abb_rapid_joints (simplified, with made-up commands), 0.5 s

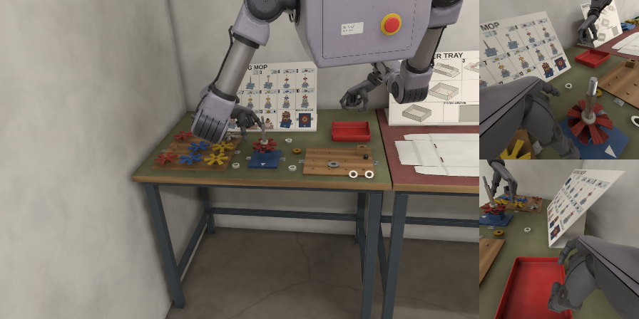R joints 18 2 82 42 -92 -39, 482 -153 867, -34 22 -92, 62 78 -5, 21, tips 15 22 108, 23 71 109, 5 43 74, -11 40 66, -27 37 59. L joints -12 30 112 63 -72 -18, 356 271 878, -26 -32 -91, -83 56 4, 69, tips 15 11 123, 26 -104 125, 5 -44 74, -11 -40 65, -27 -38 60. Torso joints 553. Base. Camera -994 308 1494, 88 2 -47, -4 -99 -10
T_ROB_R: MoveAbsJ [18.4,1.9,81.9,41.9,-92.0,-38.8], v10, fine, tool0;
T_ROB_R: g_MoveTo 20.6;
T_ROB_R: Set_thumb [15.4,21.7,108.2];
T_ROB_R: Set_index [23.1,71.3,109.3];
T_ROB_R: Set_middle [5.0,43.3,73.8];
T_ROB_R: Set_ring [-11.3,40.2,65.9];
T_ROB_R: Set_little [-27.0,37.3,59.2];
T_ROB_L: MoveAbsJ [-12.3,30.2,112.1,62.8,-72.3,-17.5], v10, fine, tool0;
T_ROB_L: g_MoveTo 69.5;
T_ROB_L: Set_thumb [15.0,10.5,123.4];
T_ROB_L: Set_index [25.8,-104.2,124.8];
T_ROB_L: Set_middle [5.0,-43.7,74.2];
T_ROB_L: Set_ring [-11.3,-40.2,65.5];
T_ROB_L: Set_little [-27.1,-37.7,59.5];
Set_torso [552.5];
Set_base [0.0,0.0,0.0];

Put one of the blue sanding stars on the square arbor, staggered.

T_ROB_R: MoveAbsJ [18.4,2.0,81.9,42.0,-92.0,-38.7], v10, fine, tool0;
T_ROB_R: g_MoveTo 21.0;
T_ROB_R: Set_thumb [14.8,20.9,108.5];
T_ROB_R: Set_index [23.1,71.3,109.2];
T_ROB_R: Set_middle [5.0,43.3,73.9];
T_ROB_R: Set_ring [-11.6,40.5,65.2];
T_ROB_R: Set_little [-27.3,37.7,58.9];
T_ROB_L: MoveAbsJ [-15.6,41.2,106.3,66.2,-54.3,-4.7], v200, fine, tool0;
T_ROB_L: g_MoveTo 43.3;
T_ROB_L: Set_thumb [15.1,-6.9,124.4];
T_ROB_L: Set_index [24.0,-85.9,125.7];
T_ROB_L: Set_middle [5.0,-43.8,74.3];
T_ROB_L: Set_ring [-11.5,-40.2,65.6];
T_ROB_L: Set_little [-27.3,-37.6,58.9];
Set_base [-0.1,0.0,0.0];
